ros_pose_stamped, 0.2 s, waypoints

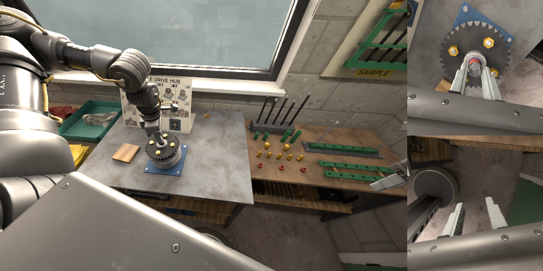R 430 -360 251, 0 0 -100, 54 -84 0, 39. L 395 342 164, 1 0 -100, -83 -55 -1, 25. Base. Head 22 49. Camera 122 30 604, 61 25 -75, 38 -92 0
right_pose: {position: {x: 0.4304, y: -0.3602, z: 0.2510}, orientation: {x: 0.959, y: 0.283, z: 0.001, w: 0.001}}
right_gripper: {position: 0.0387}
left_pose: {position: {x: 0.3950, y: 0.3417, z: 0.1645}, orientation: {x: -0.881, y: 0.473, z: -0.002, w: 0.002}}
left_gripper: {position: 0.0252}
base: {forward: 0.0000, left: 0.0000, turn_left: 0.000}
head: {pan: 0.391, tilt: 0.852}

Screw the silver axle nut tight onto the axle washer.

right_pose: {position: {x: 0.4304, y: -0.3600, z: 0.2508}, orientation: {x: 0.959, y: 0.283, z: 0.001, w: 0.001}}
left_pose: {position: {x: 0.3952, y: 0.3417, z: 0.1643}, orientation: {x: -0.953, y: 0.304, z: -0.001, w: 0.002}}
